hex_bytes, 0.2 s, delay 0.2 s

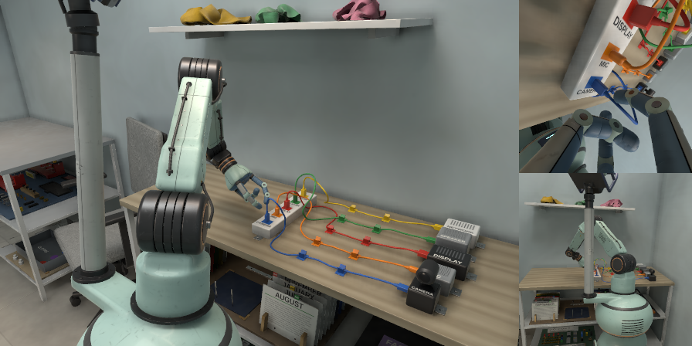R -15 534 1053, 61 64 -46, 51 -77 -39, 31, tips 0 29 102, 18 10 147, -18 11 147. Base. Camera 622, -1 37 93, 100 3 0

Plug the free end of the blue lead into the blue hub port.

89399871D922AB6872C8080080180D800800800800800800800800800
